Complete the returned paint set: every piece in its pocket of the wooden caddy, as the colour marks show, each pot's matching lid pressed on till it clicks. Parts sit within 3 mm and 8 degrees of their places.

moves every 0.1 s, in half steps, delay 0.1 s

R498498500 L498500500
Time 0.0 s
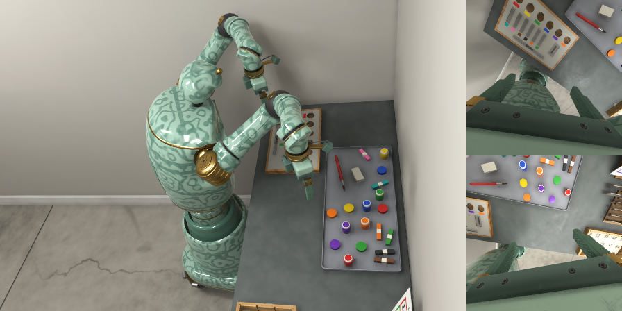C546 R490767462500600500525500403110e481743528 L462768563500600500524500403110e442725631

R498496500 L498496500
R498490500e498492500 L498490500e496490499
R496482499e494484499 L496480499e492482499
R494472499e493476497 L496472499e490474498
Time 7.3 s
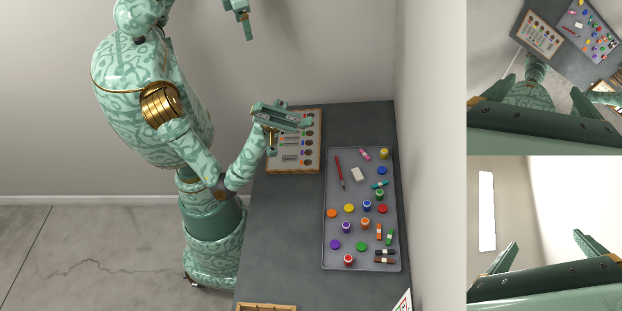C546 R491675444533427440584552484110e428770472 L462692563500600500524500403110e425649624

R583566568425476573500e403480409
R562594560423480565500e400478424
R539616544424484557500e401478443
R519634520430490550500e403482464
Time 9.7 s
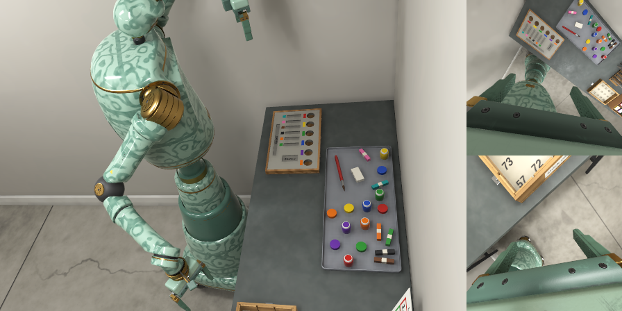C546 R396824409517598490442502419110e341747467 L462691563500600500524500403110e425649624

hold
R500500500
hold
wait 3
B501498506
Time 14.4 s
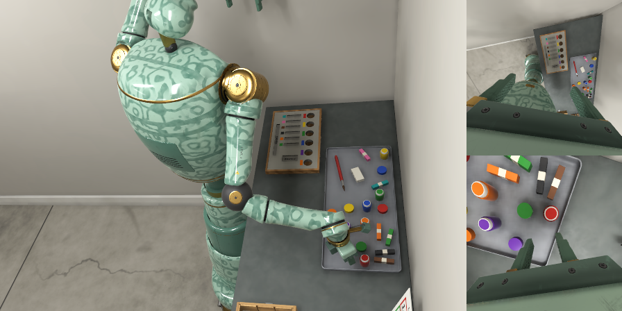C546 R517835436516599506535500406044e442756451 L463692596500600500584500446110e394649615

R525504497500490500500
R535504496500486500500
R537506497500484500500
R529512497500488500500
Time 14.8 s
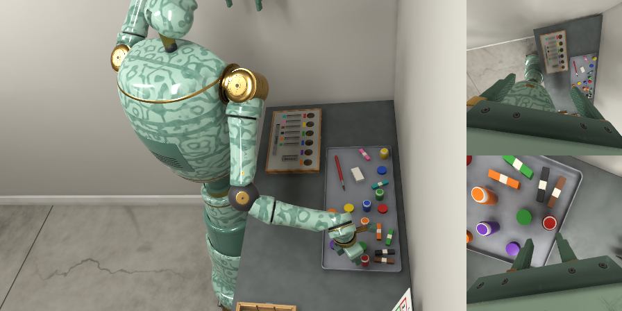C546 R523836436516599507542500409044e447756450 L463692596500600500584500446110e394649615

R518518499500492500500
R508520500
R502520500
R500518500
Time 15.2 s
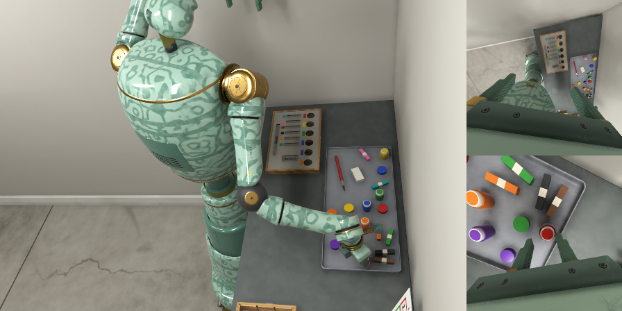C546 R526840435515599508547500412044e453757450 L463691596500600500584500446110e394649615

R500518502
R500518502
R500520502502500502477
hold
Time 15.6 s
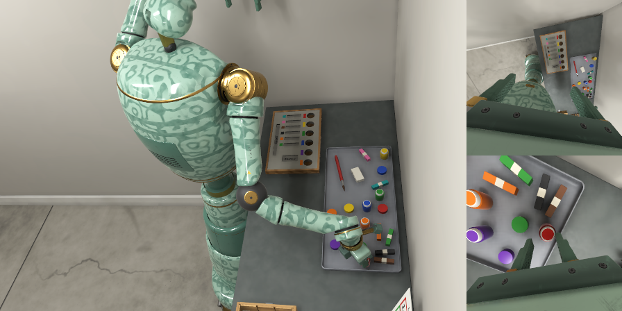C546 R526840435517598507547498412044e453758450 L463692597500600500584500446110e394649615

hold
hold
hold
hold
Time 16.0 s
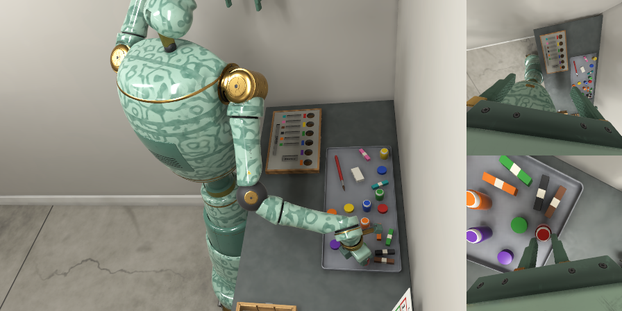C546 R527840435517598507547498412027e453758450 L463692597500600500584500446110e394649615

R502502498500500500500
hold
hold
hold
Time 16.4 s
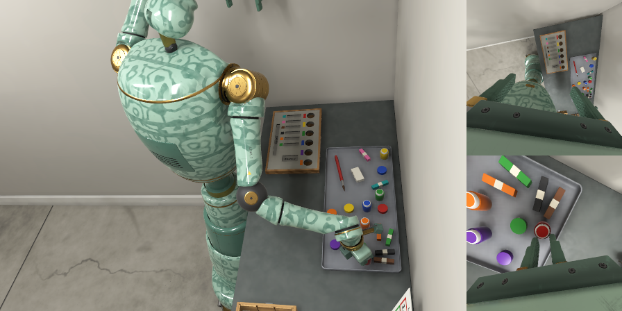C546 R527840434518598506547497412021e453758450 L463692596500600500584500446110e394649615

hold
R500500500500500500500
hold
hold
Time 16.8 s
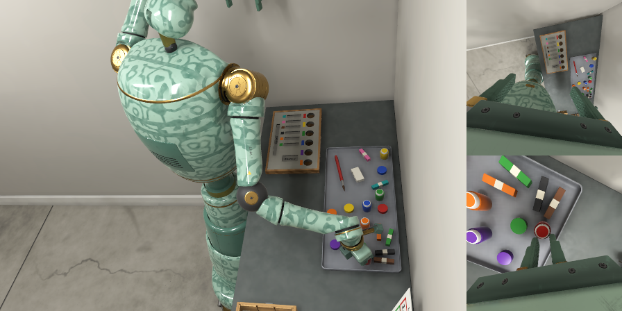C546 R527840434518598507547497412021e453758450 L463691596500600500584500446110e394649615

hold
R500500500500500500522
hold
R500500500
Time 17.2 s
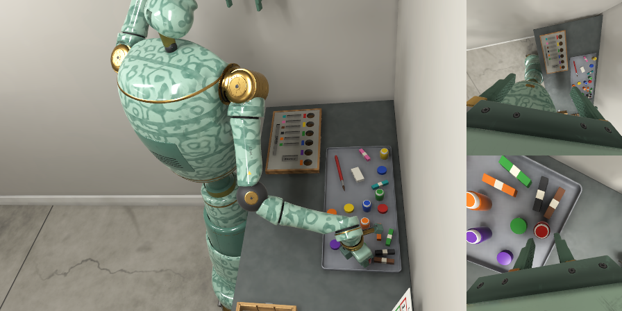C546 R527840434518598507547497412044e453758450 L463691596500600500584500446110e394649615

hold
hold
R495498503502500502500
R491496506503500505500
R493486505
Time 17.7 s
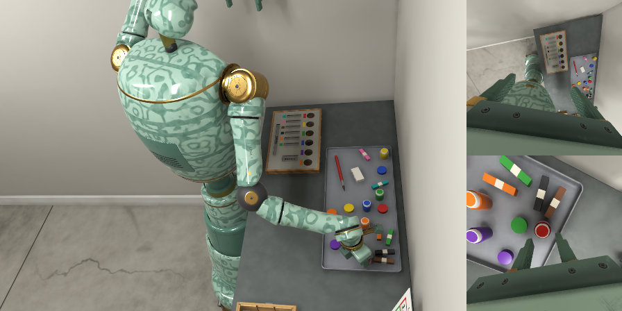C546 R527840435516598507547499412043e453758450 L463691596500600500584500446110e394649615

R498476502
R500476500
R500486500
R500494500
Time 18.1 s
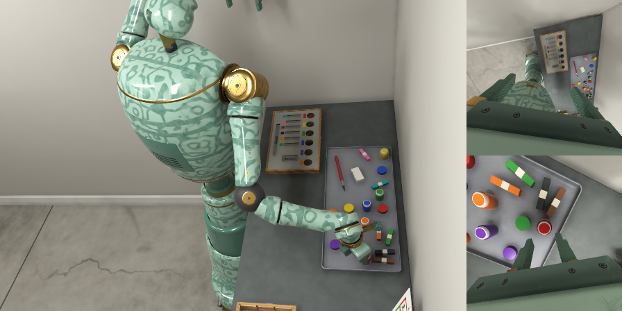C546 R526836435516598508547499412043e452756448 L463691596500600500584500446110e394649615

hold
hold
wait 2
R507502503500496500500
R515504505500490500500
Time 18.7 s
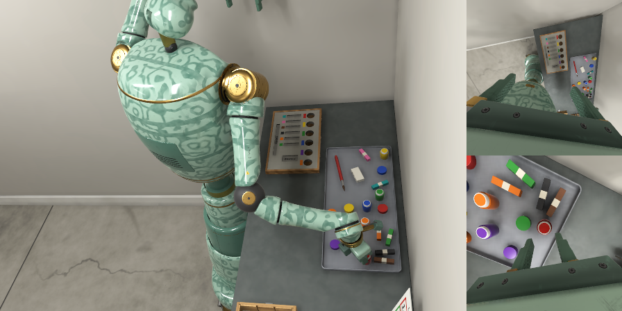C546 R526835435516598508547500412043e451755448 L463691596500600500584500446110e394649615

R521506506500486500500
R521506506500484500500
R517510505500488500500
R511518504500492500500
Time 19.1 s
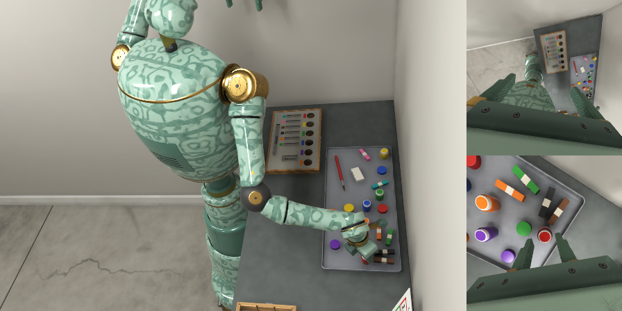C546 R530836436515598509555500417043e456756448 L463692596500600500584500446110e394649615

R506522503
R502522502
R498516500
R498510500
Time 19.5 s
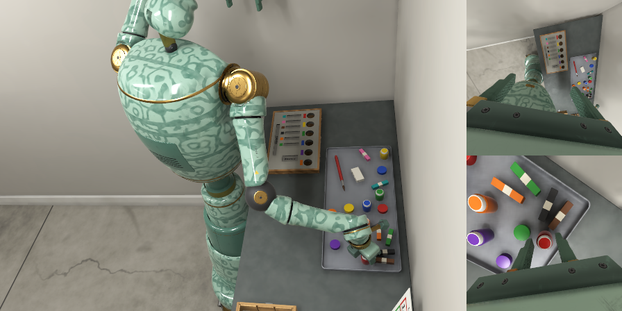C546 R532841437514598510558500419043e459758449 L463692596500600500584500446110e394649615

R498506500
R500502500
hold
R500500500500500500478
hold
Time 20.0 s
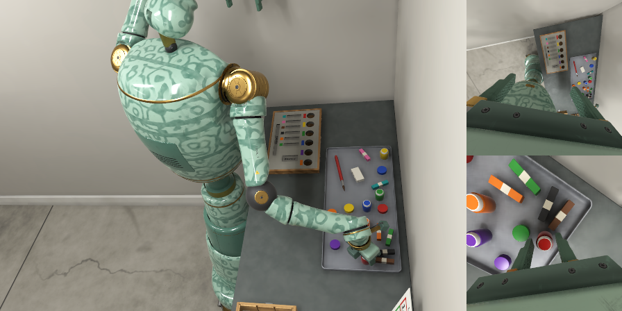C546 R532842437514598510558500419043e460758450 L463691596500600500584500446110e394649615

hold
hold
hold
hold
R500488500
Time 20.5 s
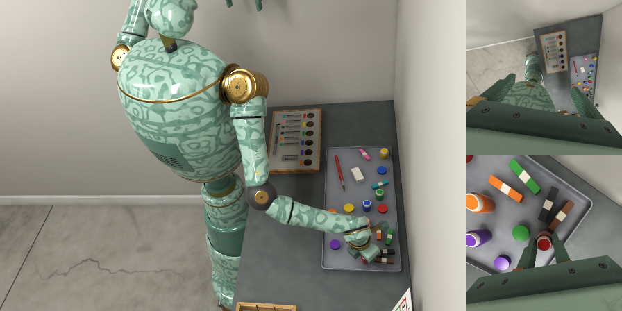C546 R532842437514598510558500419030e460758450 L463692596500600500584500446110e394649615

R500474500
R500456500
R499448504e483484485
R496458520502498500500e481490492
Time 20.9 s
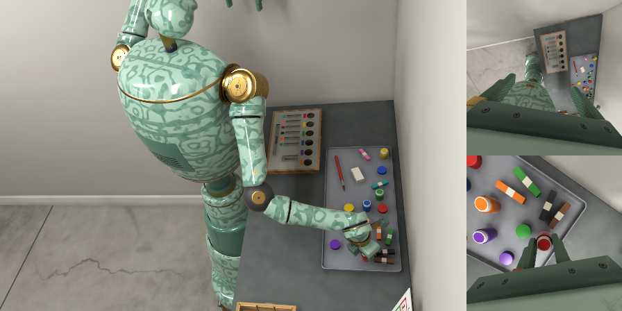C546 R532836437515598509558499418030e458756448 L463692596500600500584500446110e394649615

R493476539502494500500
R492486566500492500500
R488490587500488500500
R486492609502486500500
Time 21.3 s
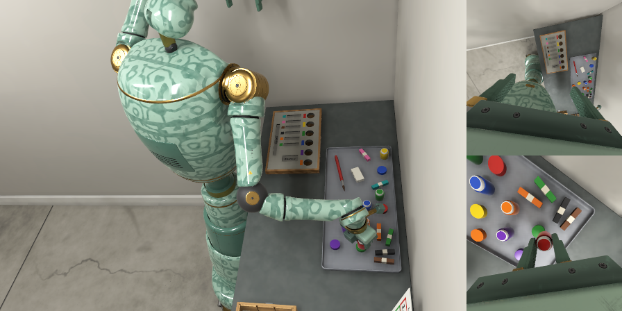C546 R531831445514598510561499421030e453755447 L463691596500600500584500446110e394649615

R483494621502484500500e483522523
R482496627502484500500e489526528
R482496627502484502500e496528532
R482496627502484502500
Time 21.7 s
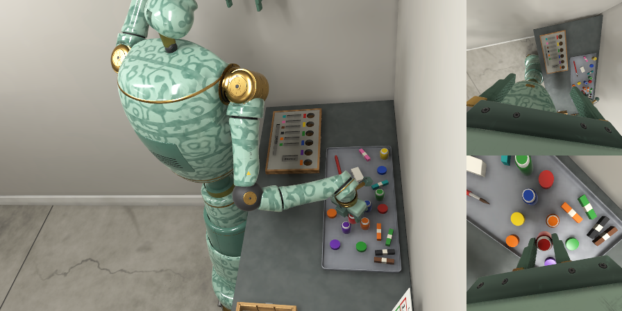C546 R527830469513598512569499427030e450759452 L463692596500600500584500446110e394649615

R482498627500484500500
R482498627500484500500
R482498627502482500500e515536548
R481498625502482500500e516538554
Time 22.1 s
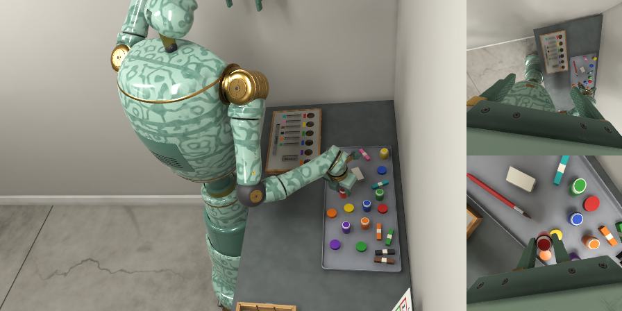C546 R523829499511599513578499437030e451765459 L463692596500600500584500446110e394649615

R481498625502484500500e519536561
R482498627500484500500e522534567
R483500625500484500500e525534572
R483500625500484500500e524532576
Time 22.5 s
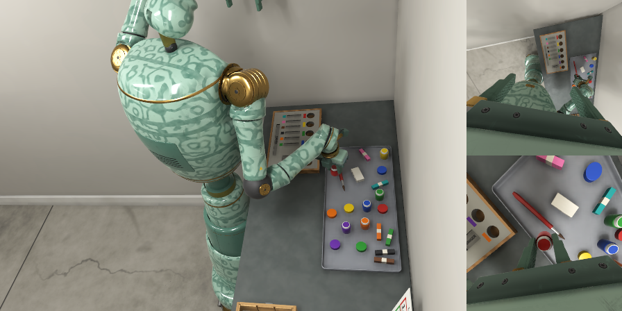C546 R519829526510598514585499447030e455773472 L463691596500600500584500446110e394649615

R480500627502484500500e523528582
R480500627502484502500
R480500627502484500500
R482500627502484500500
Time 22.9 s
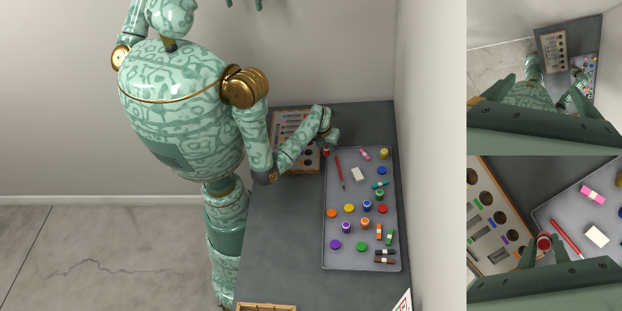C546 R516829552508599515590500457030e460779489 L463691596500600500584500446110e394649615

R481502625500484500500
R481502625500482500500
R480502627502484500500
R482504627502484500500
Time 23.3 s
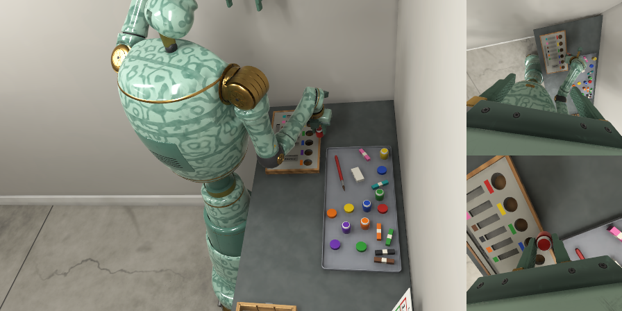C546 R512830579506599516595500469030e465780508 L463692597500600500584500446110e394649615

R481504625502484500500
R483506613502486500500
R483506601502486500500
R487508579502490498500
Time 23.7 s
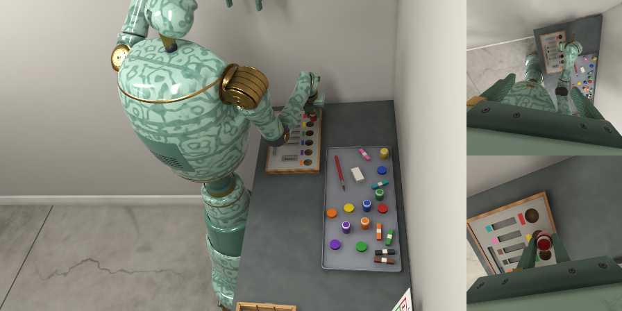C546 R508831604504599516598500479030e472776528 L463692597500600500584500446110e394649615

R491508559502492498500
R493508539
R496508522
R499510508500498502500
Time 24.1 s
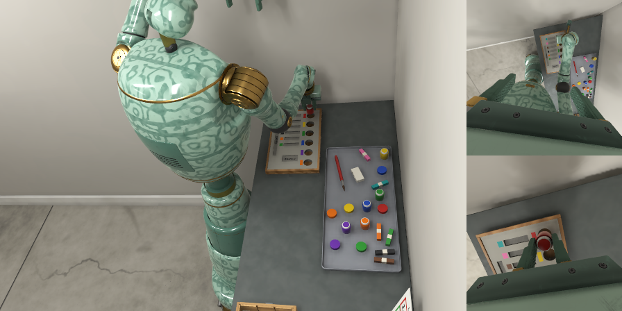C546 R507833615504598517599499484030e476771539 L463692597500600500584500446110e394649615

R500508502
R498504500500500500500
hold
hold
